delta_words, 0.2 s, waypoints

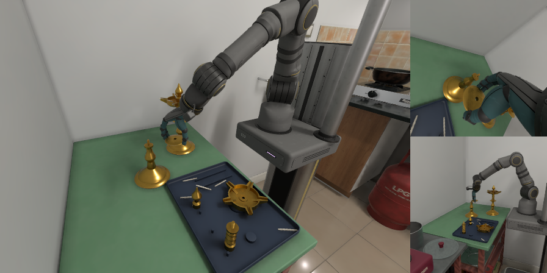R -80 281 492, 3 100 4, -87 1 49, 55, tips 12 9 104, 18 76 105, 4 77 105. Base. Camera 467, 2 48 88, 100 -4 0

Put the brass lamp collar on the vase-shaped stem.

R left 59 up 9 away 22 tipnear 2 cw 1 tipleft 2 close 14t500512499i499493500m500496500 B500500500
